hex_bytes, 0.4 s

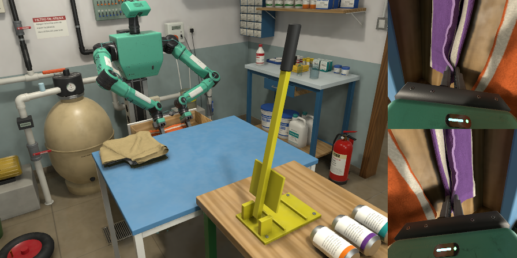R -234 852 1786, 26 82 -50, 39 -57 -73, 7. L -66 852 1876, 28 82 -49, -38 57 73, 9. Base. Camera 1586, -2 41 91, 100 5 0

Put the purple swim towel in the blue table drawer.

7F87E780E8077FC7FDF197FF820813800800800F04800800800
